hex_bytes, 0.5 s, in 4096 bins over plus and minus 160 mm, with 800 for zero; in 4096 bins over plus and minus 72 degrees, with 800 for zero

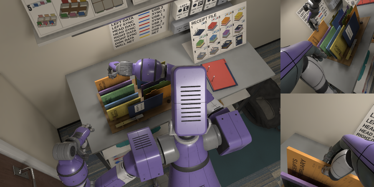R -209 1211 748, -24 97 -10, -39 -1 92, 2, tips 16 40 123, 23 57 125, 6 57 124, -10 42 56. L -291 1131 340, 0 100 0, -23 0 -97, 96, tips 15 12 123, 21 -106 124, 4 -106 125, -13 -107 122. Base. Camera 1432, -3 89 46, 100 4 0

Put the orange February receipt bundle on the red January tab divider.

94262834C7BA8018DCFFF800800800800800800800800800800800800800800800800800800000800800800800800800800800800800800800800800800
